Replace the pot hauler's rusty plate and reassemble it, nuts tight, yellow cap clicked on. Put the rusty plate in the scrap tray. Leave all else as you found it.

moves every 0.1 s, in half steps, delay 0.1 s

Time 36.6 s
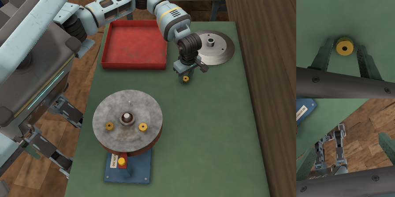C557 R418635286499600500450500413110e344587264 L531713416500600500414501449043e486646478

L489398478501600502500e500466494
L482402466501610502500e506466486
L472416454501614502500
L467428443501614502500
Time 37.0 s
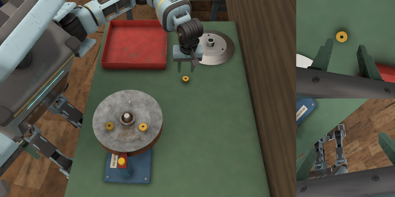C557 R417636286499600500450500413110e344587264 L528692411500600500402500522043e487639475

L459442431501612502500
L452454420500612500500e523476452
L445466410500614500500e526472438
L440476403501612502500e527476430
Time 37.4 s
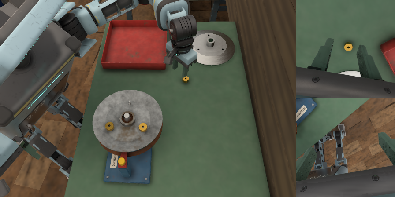C557 R418635286499600500451500413110e344587264 L518680395501600500453500588043e492634464

L436486396501610502500e528482419
L435494392501606502500e527488413
L433498392501604502500e523490406
L433500392501604502500e516490399
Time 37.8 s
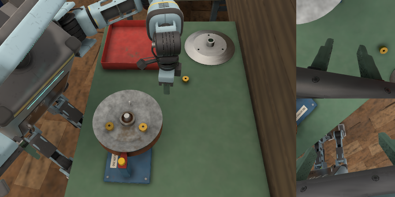C557 R418635286499600500451500413110e344587264 L504677372500600501532499595043e498630445

L435500392498606501500
L436504394498606501500
L442510409500598500500
L453518426500584500500e496512422
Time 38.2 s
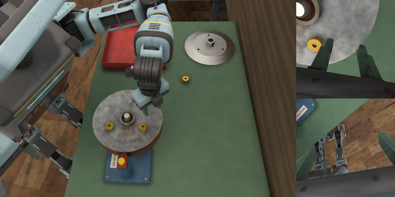C557 R417635286499600500450500413110e344587264 L490677349500600500590499544043e499631422

L474534460498550501500e497514455
L492546488498518501500
L501532502
hold
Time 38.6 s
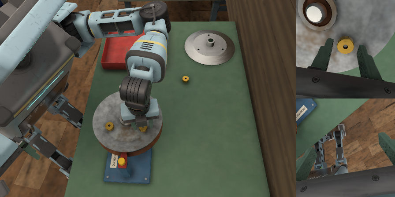C557 R417635286499600500451500413110e344587264 L486685341500600500599500513043e499634417

hold
hold
L499500498
L499502498500500500460
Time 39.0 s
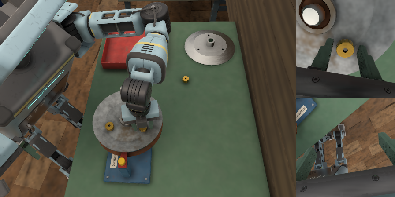C557 R417635286499600500450500413110e344587264 L486685341500600500599500514043e499634417

L499502498500500500460
L499500498500500500464
hold
L500500500500492500500
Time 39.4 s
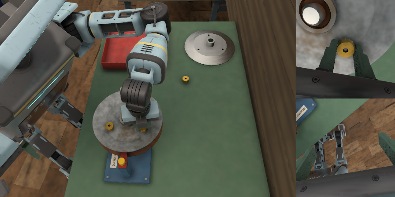C557 R418635286499600500451500413110e344587264 L486686341500600500599500514028e499635417

L500500500500452500500
L500500500500410500500
L500500500500392500500e497486497
L500500500500388500500
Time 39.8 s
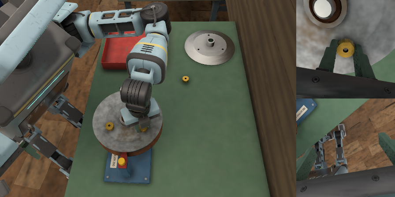C557 R417635286499600500451500413110e344587264 L486686341500600500583500555028e499633417

L500500500500388500500e496482501
L500500500500388500500
L500500500498386499500
L502500499498386499500e496482499
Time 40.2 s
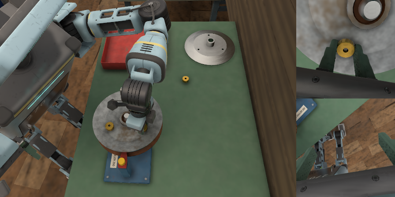C557 R417636286499600500450500413110e344587264 L486685341500600500514500599028e499630417

L502500499500388500500
L502500499498388501500
L502500499498386499500e496486501
L502500499499386498500
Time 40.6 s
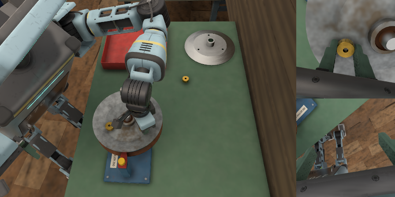C557 R417635286499600500450500413110e344587264 L486685341500600500435500576028e498627417

L502500499499388498500e494478500
L502500499499388498500
L502500499499386498500
L502500499499386498500e492476500
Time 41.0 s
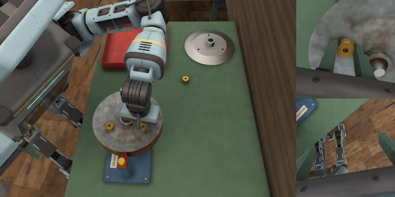C557 R417635286499600500451500413110e344587264 L485685341500600500400500502028e496623416

L502500501499386498500
L502500501499388498500
L502500501499388496500
L502500501499386498500e489474497
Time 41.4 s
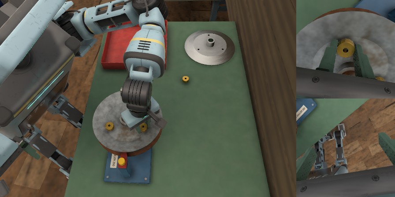C557 R417635286499600500450500413110e344587264 L485685341500600500432499427028e495619416

L502500501501386498500
L502500501501388498500
L502500501501388498500e486472494
L502500501500386500500
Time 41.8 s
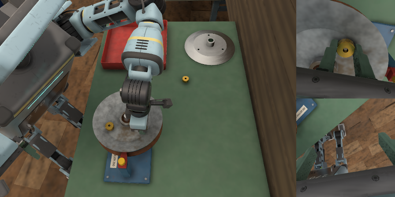C557 R417635286499600500450500413110e344587264 L485685341500600499510499400028e492613415

L502500501500386500500
L502500501499396498500e481468493
L502500501501434498500
hold
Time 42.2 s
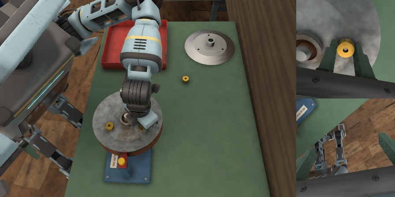C557 R417635286499600500450500413110e344587264 L485685341500600500577500436028e489608414

L502500501500496500500
hold
L502500501500500500510
L502500501500502500509
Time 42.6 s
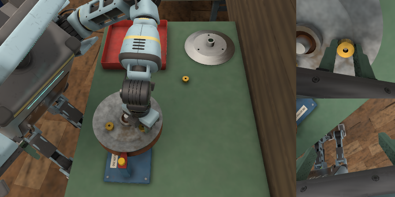C557 R417635286499600500450500413110e344587264 L485685341500600500580500440031e489607414

L501500502500502500500
L500500500
L499500498500508500500
L499500498500548500500
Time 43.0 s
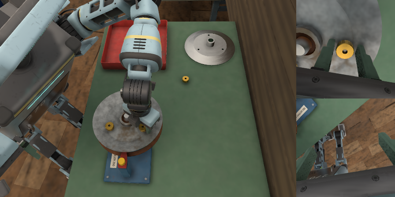C557 R418635286499600500451500413110e344587264 L486685341500600500579500439037e489608414

L500500500502590499500
L501500502502608499500
L500500500500612500500
L498502501501612502500e512522505
